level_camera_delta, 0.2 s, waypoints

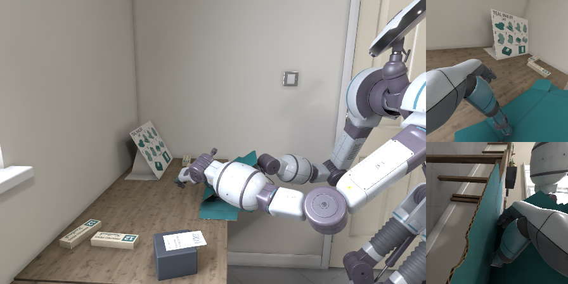R 50 536 1232, -82 51 24, -34 -10 -94, 90, tips 15 3 152, 28 114 154, 7 114 154. L -64 495 1219, 30 73 61, 90 -1 -43, 119, tips 21 21 149, 30 -130 154, 6 -130 154. Base. Camera 1333, 0 24 97, 100 -1 0

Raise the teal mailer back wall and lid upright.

R496517503497500497499t527499501i507497502m497499501 L499510500501500502500t490503497 B500500500
